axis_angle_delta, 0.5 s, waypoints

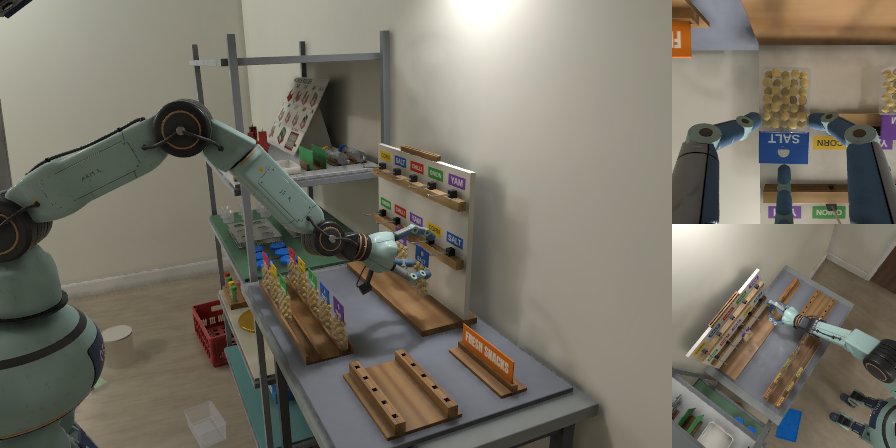R 795 -142 183, 93 -1 -37, 20 86 46, 73, tips 0 -37 147, 32 20 147, -51 30 147. Base. Camera 224 -1073 636, 35 88 -31, 93 -38 -4

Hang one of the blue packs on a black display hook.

position: 1.7 0.1 -0.6; rotation: -0.80 0.16 0.58 0.9; gripper: 5.8; thumb: 0.0 0.5 -0.1; index: -0.5 -0.6 -0.1; middle: 0.0 0.0 0.0
